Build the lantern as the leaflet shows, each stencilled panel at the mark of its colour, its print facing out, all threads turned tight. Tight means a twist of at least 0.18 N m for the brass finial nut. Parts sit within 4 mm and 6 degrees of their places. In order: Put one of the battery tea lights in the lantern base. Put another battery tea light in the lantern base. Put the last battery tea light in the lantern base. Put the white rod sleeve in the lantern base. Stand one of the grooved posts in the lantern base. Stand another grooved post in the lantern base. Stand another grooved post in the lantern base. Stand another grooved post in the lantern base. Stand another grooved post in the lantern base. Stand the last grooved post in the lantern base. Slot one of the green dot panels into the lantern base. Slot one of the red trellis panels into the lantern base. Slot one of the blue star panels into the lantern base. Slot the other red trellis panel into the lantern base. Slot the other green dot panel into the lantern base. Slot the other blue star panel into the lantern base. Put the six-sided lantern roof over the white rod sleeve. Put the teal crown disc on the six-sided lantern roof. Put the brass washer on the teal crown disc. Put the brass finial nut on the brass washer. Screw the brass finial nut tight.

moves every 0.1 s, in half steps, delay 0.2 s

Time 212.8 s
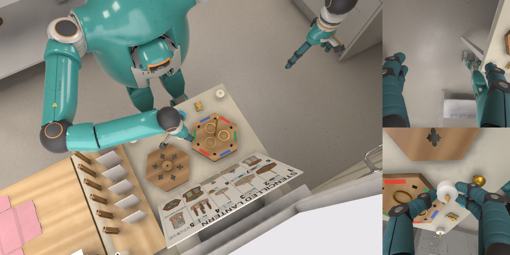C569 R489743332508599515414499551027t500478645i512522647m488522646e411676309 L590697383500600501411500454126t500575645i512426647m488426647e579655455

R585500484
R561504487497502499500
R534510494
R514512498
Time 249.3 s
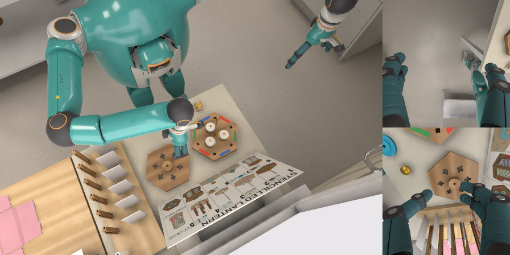C569 R478722314485599496520499402046t500468645i512531647m488531647e412667309 L590697383499600500411500454126t500575645i512426647m488426647e579655455

R478488450500582500500
R476488451500582500500
R476488451498582501500
R476488451498582501500
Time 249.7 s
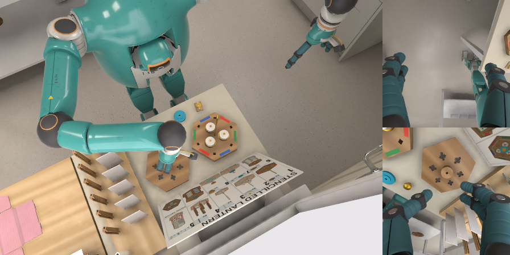C569 R474720304486599505465499406046t500468645i512531647m488531647e408667309 L590697383499600500411500454126t500575645i512426647m488426647e579655455

R477490453500582500500
R475490453500582500500
R475488453500582500500
R477488453499582498500e473488502
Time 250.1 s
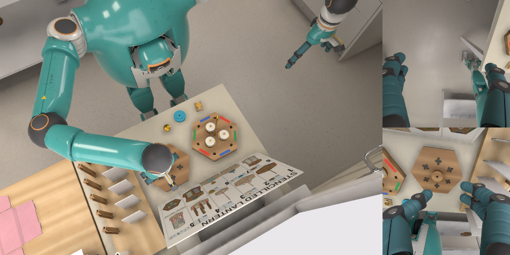C569 R468717292492599513412499452046t500468645i512531647m488531647e402666308 L590697383499600500411500454126t500575645i512426647m488426647e579655455

R477490453497582499500
R475488453498582501500
R475490453500582500500
R477488453500582500500
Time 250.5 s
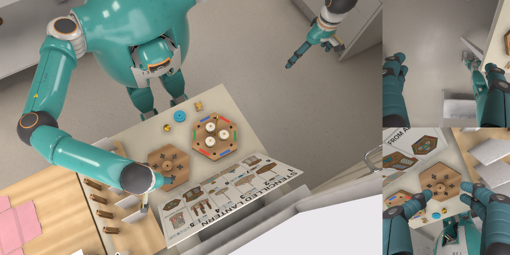C569 R463714282502599515401500513046t500468645i512531647m488531647e396664309 L590697383499600500411500454126t500575645i512426647m488426647e579655455

R477488453500582500500
R474488451500582500500
R474488450500584500500
R474488450498582501500
